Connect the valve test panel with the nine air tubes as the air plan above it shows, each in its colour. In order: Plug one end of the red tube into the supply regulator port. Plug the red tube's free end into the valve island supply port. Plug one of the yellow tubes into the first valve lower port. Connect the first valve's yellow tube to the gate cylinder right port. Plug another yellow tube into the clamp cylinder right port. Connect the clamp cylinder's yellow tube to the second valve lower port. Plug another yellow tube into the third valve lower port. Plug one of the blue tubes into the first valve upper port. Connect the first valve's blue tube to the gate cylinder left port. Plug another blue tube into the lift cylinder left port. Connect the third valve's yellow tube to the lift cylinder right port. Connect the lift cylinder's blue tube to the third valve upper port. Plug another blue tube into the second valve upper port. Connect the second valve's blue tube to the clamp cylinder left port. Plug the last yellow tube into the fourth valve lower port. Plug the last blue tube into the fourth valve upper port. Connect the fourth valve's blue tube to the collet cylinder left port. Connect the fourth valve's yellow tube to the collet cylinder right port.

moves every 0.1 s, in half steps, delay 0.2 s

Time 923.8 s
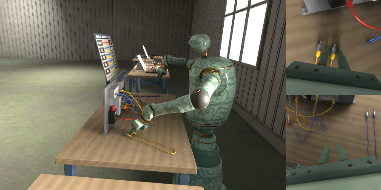C516 R531603698461591487469500595024e609562749 L486650536452580536560500580024e568576481

L503502503
L503492503
L506474501500500500500
L512454501
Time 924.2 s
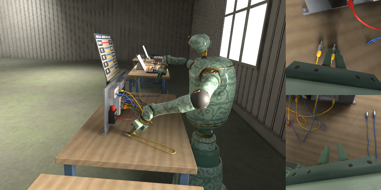C516 R531603698461591487469500595024e609562749 L486650536452580536560500580013e568576481

L525436499500496500500
L540424496500494500500
L552420495500492500500
L558418496500492500500
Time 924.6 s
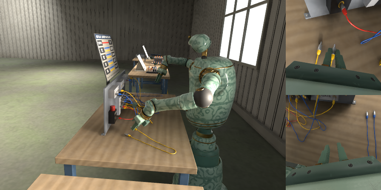C516 R530603698461591487469500595024e609562749 L489641536452580535559500581013e572573478

L559420501500492500500
L556426508500492498500
L545442528500490498500
L533462556500490498500
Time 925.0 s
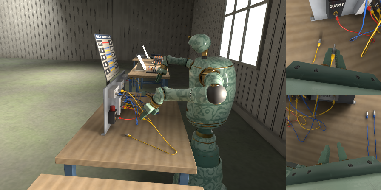C516 R531603698461591487469500595024e609562749 L501623535449580532554501584013e585566474

L519482580500492500500
L512492595500492500500
L508498602500490500500e393510538
L508500604500490500500
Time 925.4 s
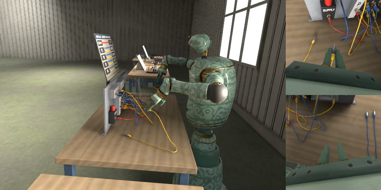C516 R531603698461591487469500595024e609562749 L508614547447580528547501588013e582566475

L508498604502492500500
L508500602502492498500
L508500602500490500500
L508500604500490500500
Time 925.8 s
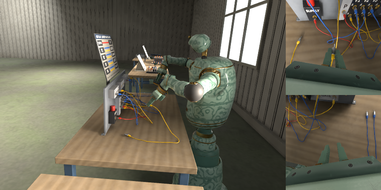C516 R531603698461591487469500595024e609562749 L510614569445580524541501591013e558568486

L508498604500490500500
L508498602500490500500
L508498602502492500500
L510500603502492500500
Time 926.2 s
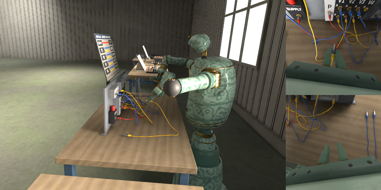C516 R531603698461591487469500595024e609562749 L512614592444580520534501594013e535569510

L510500603500490500500
L508498602500490500500
L507500600502492498500
L501502597502492498500
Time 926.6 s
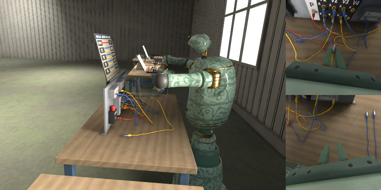C516 R531603698461591487469500595024e609562749 L513614612442580516528501596013e525565537

L486510581502492500500
L463522557502492500500
L437534533502492500500
L419542515502492500500
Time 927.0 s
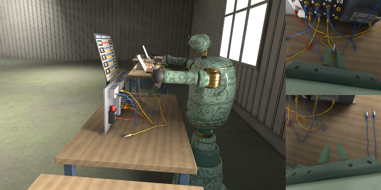C516 R531603698461591487469500595024e609562749 L513615636442580511520501598013e525564560

L409548505502492500500
L407550502502492500500
L414546502502492502500
L424540502502494502500
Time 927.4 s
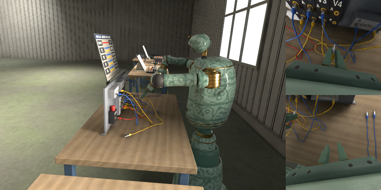C516 R531603698461591487469500595024e609562749 L496624641441581507513500599013e526573565

L441532499
L462520498
L480510498500500500500
hold
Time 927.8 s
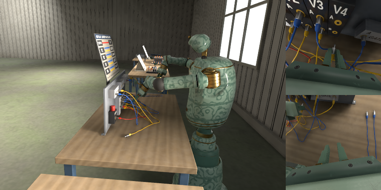C516 R531603698461591487469500595024e609562749 L480633642441580504508500600013e528579570

L498500498
hold
hold
L488500497500498500500
